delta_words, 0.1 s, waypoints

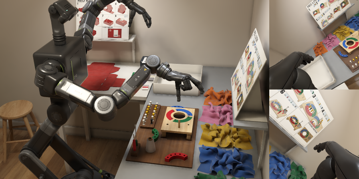R 217 717 1305, 34 85 -41, 83 -48 -28, 96, tips 15 -12 123, 24 105 124, 6 106 125, -10 40 66, -21 39 59. L 1 557 1903, 0 100 0, -97 0 23, 96, tips 15 12 123, 21 -106 124, 4 -106 125, -13 -107 122, -28 -104 102. Base. Camera 1039, -2 46 89, 100 5 0

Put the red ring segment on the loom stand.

R left 32 down 51 near 36 tipaway 18 cw 21 tipleft 5t500500500i499500500r500500500l500500500 L left 1 away 1 tipaway 0 B500501500
